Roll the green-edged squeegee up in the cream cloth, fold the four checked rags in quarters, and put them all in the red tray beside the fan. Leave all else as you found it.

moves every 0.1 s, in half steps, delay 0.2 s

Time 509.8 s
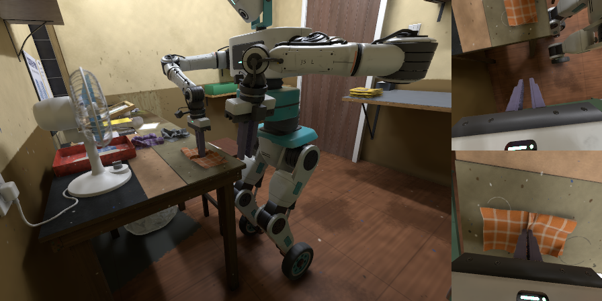C522 R466595469500600499446501584003e431500530 L508566396488598516586502552017e590504371

hold
R501502503
R501494503
R499484502
R500476500502500501500
R500472500
R502468501
R500462500
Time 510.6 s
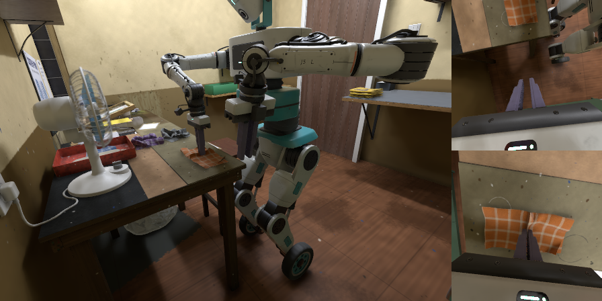C522 R466592469500600500446500584003e431498530 L508566396488598516586502552017e590504371

R500458500
R500458500
R500460500
R500468500
R500478500
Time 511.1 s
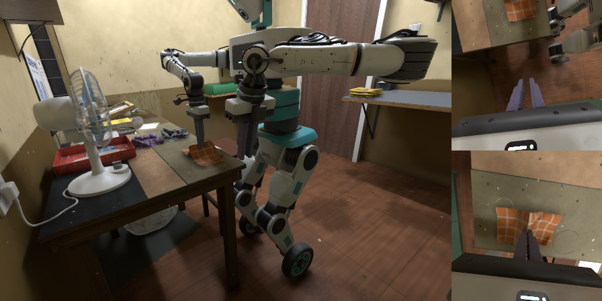C522 R466581469500600500446500584003e431493532 L508566396488598516586502552017e590504371

R500490500
hold
hold
hold
R499488502
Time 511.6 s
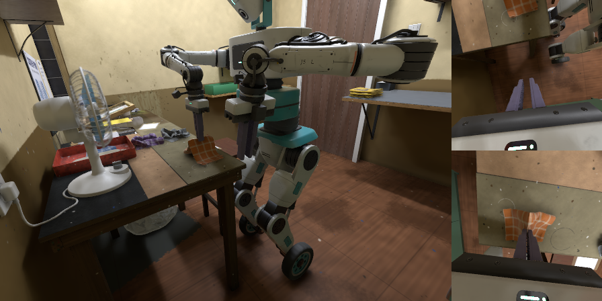C522 R466576469500600500446500584003e431490533 L508566396488598516586502552017e590504371

R501472503
R500458504
R500450506e502470511
R501452509501496498500e503468514
R499460513501492498500
